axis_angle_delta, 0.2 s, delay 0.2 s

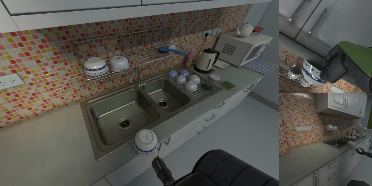R 262 -245 -22, 74 4 68, 67 10 -74, 18, tips 15 31 124, 21 63 125, 4 64 125, -12 64 121. Base. Head -29 43. Camera 123 -40 702, 64 -35 -68, -48 -88 0

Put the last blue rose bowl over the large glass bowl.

position: -2.1 0.1 2.8; rotation: 0.95 -0.15 0.27 10.9; gripper: 6.2; thumb: 0.0 -2.6 0.0; index: 0.0 2.6 0.0; middle: 0.0 2.5 0.0; ring: 0.0 2.3 0.1
base: 0.0 0.0 0.0
